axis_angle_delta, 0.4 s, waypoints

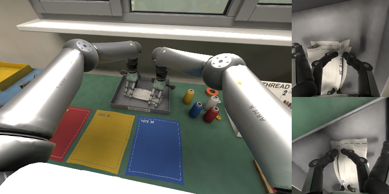R 642 8 822, -2 0 -100, -95 31 2, 6, tips 0 -14 145, 23 103 129, 0 9 147, -23 102 129. L 690 193 822, -1 1 -100, 98 -22 -1, 11, tips 0 15 144, 23 -99 132, 0 -13 147, -23 -103 129. Base. Camera 132 14 1373, 65 11 -75, 16 -99 0

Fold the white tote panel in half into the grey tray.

right position: 0.0 0.0 -0.3; rotation: -0.43 0.79 0.44 0.2; gripper: 0.0; thumb: 0.0 0.7 0.0; index: 0.0 0.1 0.0; middle: 0.0 -0.8 0.0; ring: 0.0 0.0 0.0
left position: -0.1 0.1 -0.3; rotation: 0.16 0.96 -0.21 0.2; gripper: 0.0; thumb: 0.0 -0.9 -0.3; index: 0.0 -0.2 -0.2; middle: 0.0 1.5 -0.6; ring: 0.0 0.3 0.2
base: 0.0 0.0 0.0
